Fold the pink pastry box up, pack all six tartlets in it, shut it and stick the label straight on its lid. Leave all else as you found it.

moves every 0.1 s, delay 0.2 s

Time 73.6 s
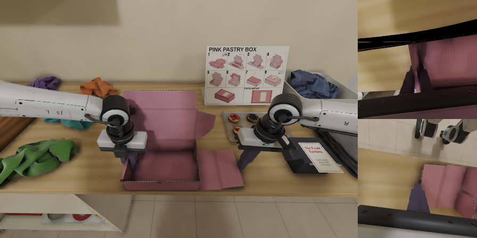C543 R555622319485599500401485500000e621538274 L457624319492600501600508500013e400527292

R471488501500500521500
R469491501499500517540
R473489501500500514540
R476487501500500512540
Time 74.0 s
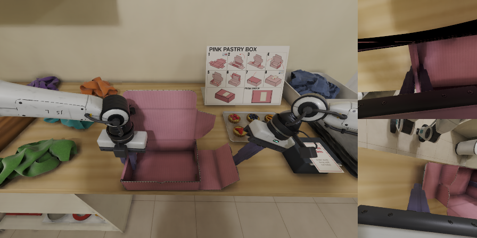C543 R545614319452588500412452500001e628541265 L458624319492600501600508500013e400527292

R475488501500500511540
R473492500500500510537
R474494500500500509500
R474496500499500507496e494503509
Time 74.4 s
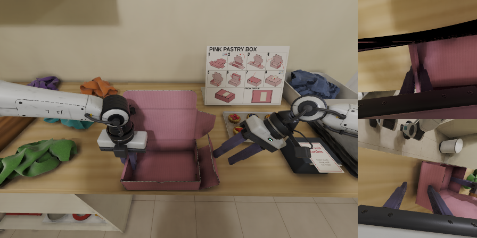C543 R534609319438579500421438500078e627543266 L458624319492600501600508500013e400527292

R470500500499499505500e490502515
R467503501500499503490e486503519
R469505501500500500500e486501519
R474505501500500498492
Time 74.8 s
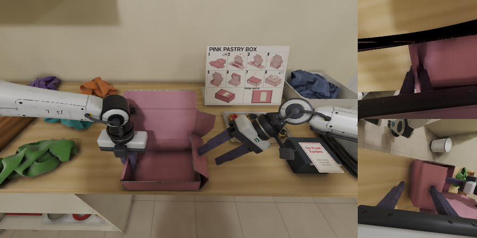C543 R521608318432573500427432499068e623544271 L458624319492600501600508500013e400527292

R483506501500500497500
R492509501500500495493
R496512501500500492500
R500516501500500489491
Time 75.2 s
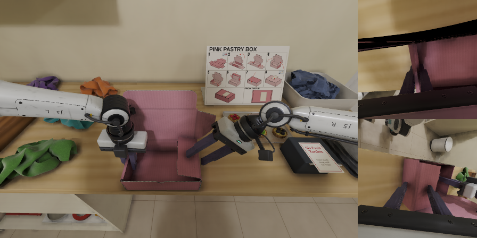C543 R513610319435576500424435500054e618543278 L458624319492600501600508500013e400527292

R501516501499499485500
R501516500499499482490
R502516501500500477493
R500517501500500472490
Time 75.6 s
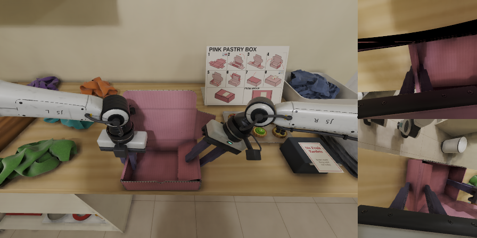C543 R514615318453588500412453500036e611539285 L458624319492600501600508500013e400527292

R502513502500500471500e443476531
R505508502500500472481
R507503502500500475500
R507500501500500480472
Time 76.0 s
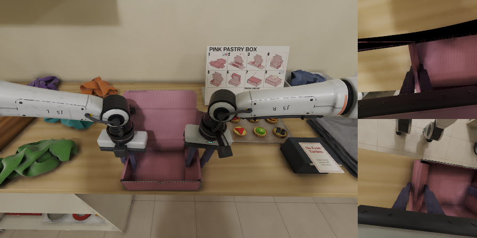C543 R514620318492600500400492499038e588530298 L458624319492600501600508500013e400527292

R507499501501500488500
R509502501 L498510498
R510502501
hold
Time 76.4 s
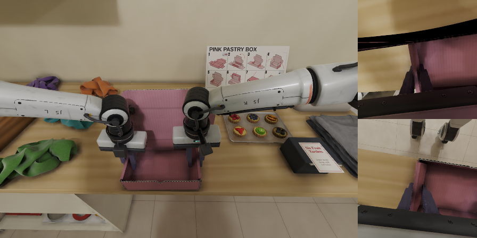C543 R516619318505600500400505499021e581527300 L458624319492600501600508500014e400527291

hold
hold
hold
R500501501500500498497
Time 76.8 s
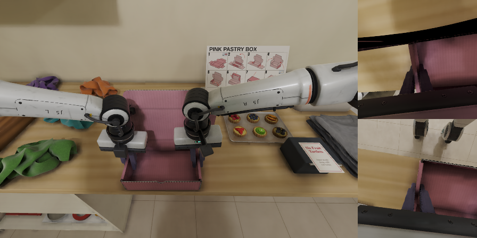C543 R517620318509600500400509499012e580527300 L458624319492600501600508500013e400527291

R500503501
R500506501
R500510501
R501514501
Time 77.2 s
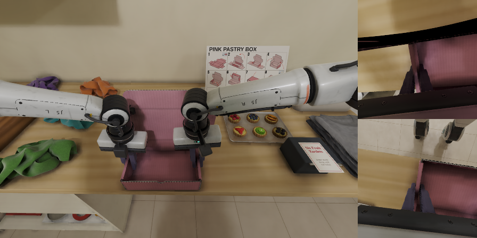C543 R517620319510599500401510499013e579527300 L458624319492600501600508500013e400527292

R501518501 L497508498499500504529
R501520501 L497504498
R501520500 L498502498
hold
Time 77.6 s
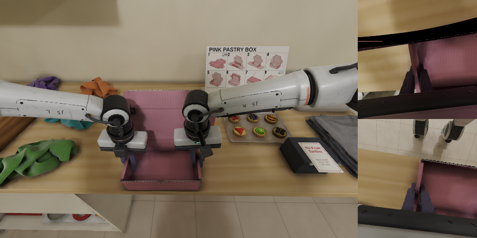C543 R517622319509600501400509499013e579528300 L457624319491600501600509500014e400527292

hold
L499500502
R501512499
hold
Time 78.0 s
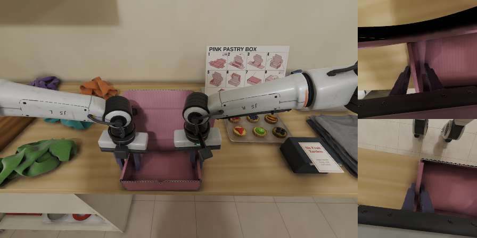C543 R517622319508600501400508500013e579529300 L457624318489599500599511500042e401527292

hold
R501508499 L500483501500500496503
R501504499 L501465501500500493504
R501502499 L501454501500500493500e482480483
R501500502 L498450502499497494505e483479482
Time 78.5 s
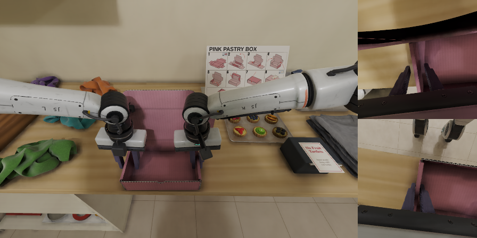C543 R517622319509600501400509500013e579528300 L457619318492600501600508500044e399525291

R501500515 L482453509500480496500e481482479
R501501531499501497500 L467462517501462499504e482486479
R501502543 L465470524500458500500e489490486
R502502549 L472476529500461501503e498492495
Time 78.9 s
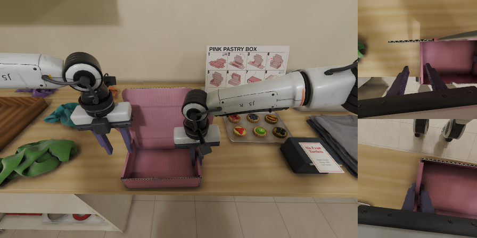C543 R517622325509600501400509499013e577529301 L450596322500600501596500529055e389516280

R503503546 L478482537500462501500e508493505
R503503538500502497529 L482488544501462501503
R502503523 L485491553501462501500
R502504508 L487492558501462501503
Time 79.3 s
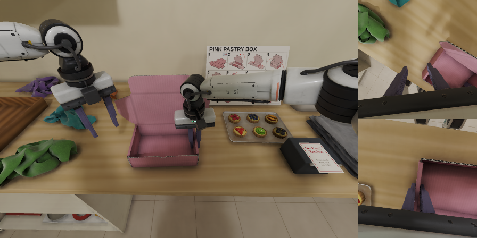C543 R517622344508600500400508499013e570534302 L439588337499600500563501578061e391513281

R502502501 L489493554501465502500
R503500500 L491494549502468502500
R500487501500501499517 L493496540502474501500
R498462501500501505500 L496498521502487501500
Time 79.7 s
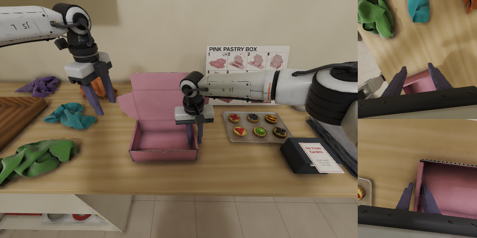C543 R517622346510599500401510500042e568534302 L434584361497600499513501599064e407515292

R500448499500503509500
R504459497500510509500
R508478497498521509500
R514491496496533510500
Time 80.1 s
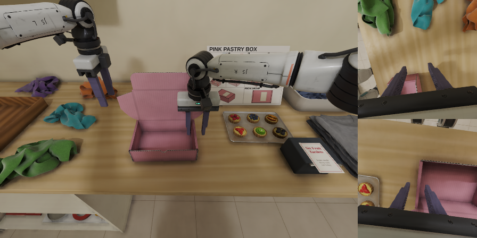C543 R518605346500600500400500508045e577526300 L433584366496600500501500600064e412516295

R519496495496541511500e539498487 L500501501
R522497494495544511500e542498483
R522498495495545512503e541499481
R523499498495545512500
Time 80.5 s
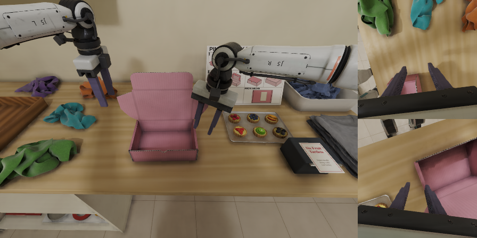C543 R525602344483599499422487561045e593525295 L433584366496600500501500600064e412516295

R527501503495544511508
R531504512496541510500
R535507523496539510510
R541510534496537510500
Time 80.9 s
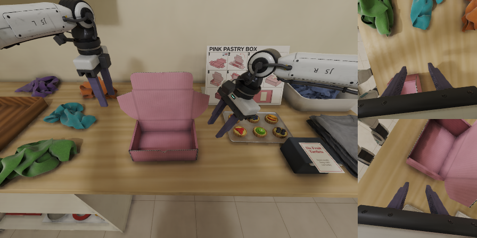C543 R537602345469595509479484596053e609526285 L433584366496600500501500600064e412516295

R546513541496536509508
R548514544496536509500e504510498
R548513544497536509509
R548513544497536508500
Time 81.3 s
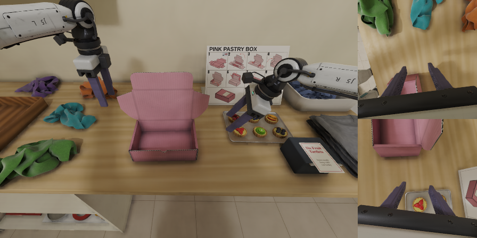C543 R556607362464591522536492593069e614531282 L433584366496600501501500600064e412516295

R540512537498530507500
R521506520499516503500
R505501506500505500500
hold
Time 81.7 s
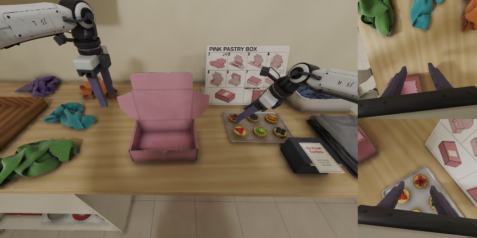C543 R573612377467588533571501570078e612536283 L433584366496600500501500600064e411516294

hold
hold
hold
R500500499 L500500499
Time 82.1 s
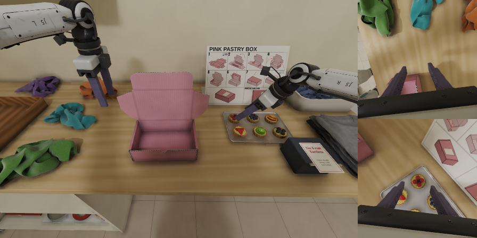C543 R572612377467588533572500570078e612536283 L433584366496600500501500600064e412516295

L500499499
hold
hold
hold
R495515508500500500497
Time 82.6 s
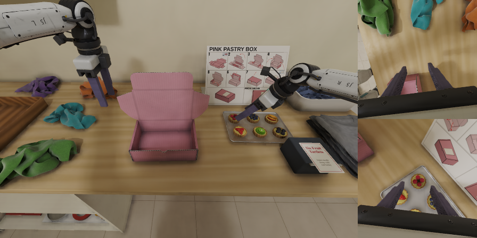C543 R572612377467588533572500570078e613535283 L433583366496600500501500600064e411516294

R490529515500500500496
R489530515
R492522511501500500497
R496512505
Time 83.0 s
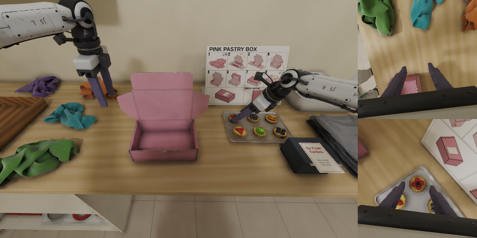C543 R569621381467589533571501570074e606541288 L433584366496600500501500600064e411516294

R498504501501500500497
R500500500
R501499500500500500497
hold
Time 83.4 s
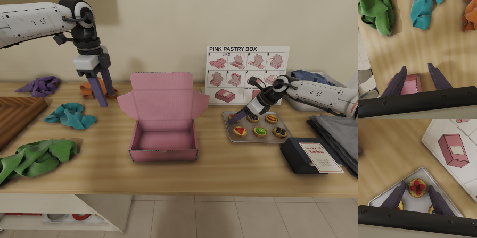C543 R568624383467588534571500570068e604543289 L433583366496600500501500600064e411516294

R500500500500500500497
hold
R500500500500500500497
hold
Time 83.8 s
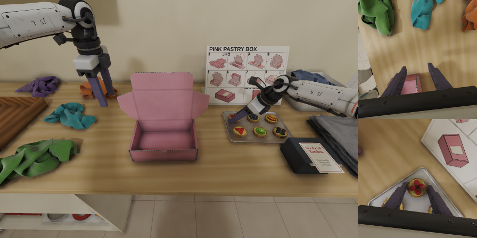C543 R568624383467588534571500570062e604543289 L433583366496600500501500600064e411516294

R500500500500500500497
hold
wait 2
R499482499500500500497
R498466498500500500496
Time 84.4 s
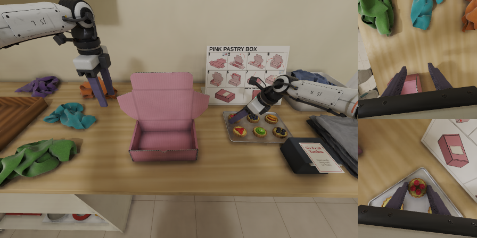C543 R568624383467588534571500570056e604543289 L433583366496600500501500600064e411516294

R495467493
R489478486
R477484473e514479489
R465486460
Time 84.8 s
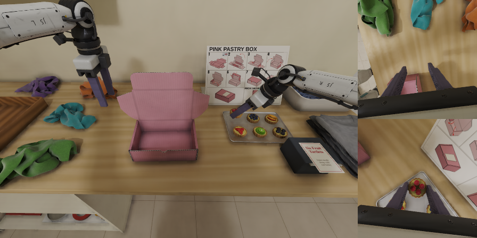C543 R566612380467588534571500570054e609536286 L433583366496600500501500600064e411516295

R458486450500499500500
R456486447
R455487447
R455488450499498501500
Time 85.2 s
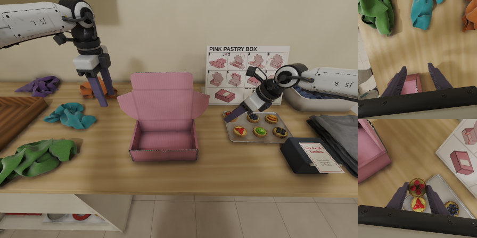C543 R551606362467588534571499570054e615526279 L433583366496600500501500600064e411516295

R460491463e492484503
R463494479e483487512
R457498493
R448500502499499500500
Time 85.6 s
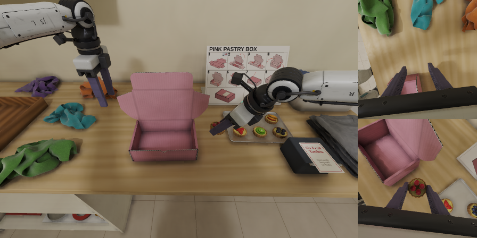C543 R533601344467588534570499571054e613519280 L433583366496600500501500600064e411516295

R439502509
R432502511e442500532
R428502512e438501527
R428502512e435505522
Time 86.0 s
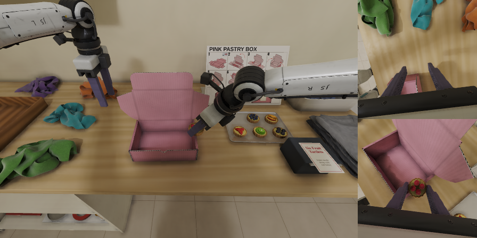C543 R509602345467589532569500572054e592518294 L433584366496600500501500600064e411516294

R429501512e434509516
R434501511e438513510
R458501507501499501500e462509504
hold
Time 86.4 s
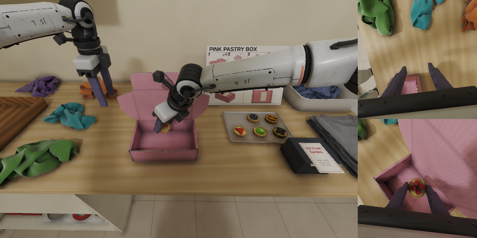C543 R478603350467589532569500572054e563522301 L433584366496600500501500600064e411516294

R501499502
hold
hold
hold
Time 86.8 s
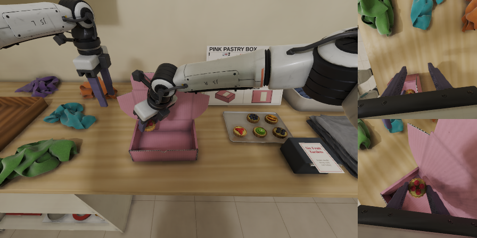C543 R470603351466588532569500572054e560523301 L433584366496600500501500600064e411516294

R499517502
R496534504500501500500
R494537505
R495531505
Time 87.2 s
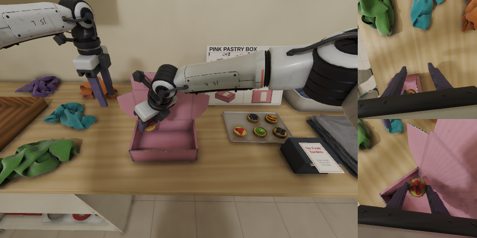C543 R470608352466588532569500572054e558527302 L433584366496600501501500600064e411516295

R497525503
R499519502
R500513500
R501508500501500500512
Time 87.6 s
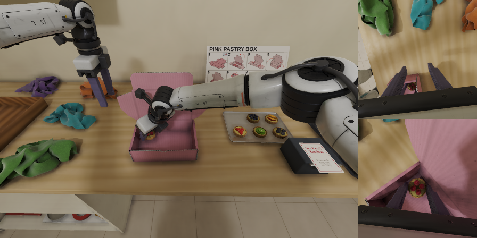C543 R468621354466588532569500572054e554535302 L433584366496600500501500600064e411516294

R500504500
hold
R500501500
hold
